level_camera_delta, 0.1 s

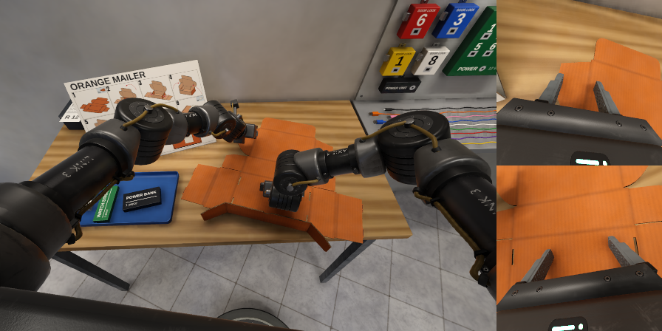R 110 680 429, 9 79 61, 99 0 -15, 103. L -3 656 664, 25 74 63, 96 -11 -25, 58. Base. Head 7 53. Camera 698, 0 79 61, 100 0 0

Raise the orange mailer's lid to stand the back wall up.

R502511501498501501501 L489505506498500493497 B500500500
